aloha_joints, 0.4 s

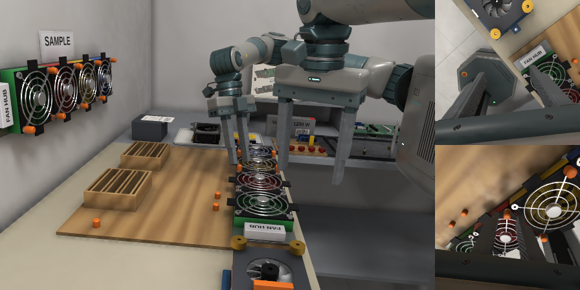R joints 103 34 -101 104 -63 74 -64, 534 -82 79, -22 26 -94, -76 -64 0, 33. L joints 127 54 -107 129 -61 85 -49, 426 241 186, -5 -7 -100, 87 -49 -1, 82. Torso joints 548. Base. Camera 555 778 385, 5 -95 -30, -100 -7 6
[2.223, 0.942, -1.865, 2.246, -1.061, 1.481, -0.852, 0.64, 1.790, 0.589, -1.766, 1.823, -1.106, 1.297, -1.124, 0.26, 0.548, 0.000, 0.000, 0.000]

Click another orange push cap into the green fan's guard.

[2.026, 0.700, -1.874, 2.028, -1.101, 1.280, -0.872, 0.43, 1.913, 0.804, -1.774, 1.950, -1.109, 1.415, -1.131, 0.42, 0.548, 0.000, 0.000, 0.000]
